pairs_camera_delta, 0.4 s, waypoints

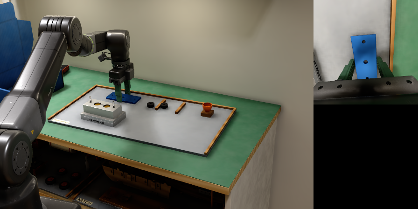R -129 -34 1648, 4 89 45, 44 -42 80, 54. Camera 720, -4 -89 -44

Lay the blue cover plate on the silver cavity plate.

position x=-7 y=-37 z=-33 rotation rx=-0.1 ry=+0.4 rz=+0.2 grip=-10
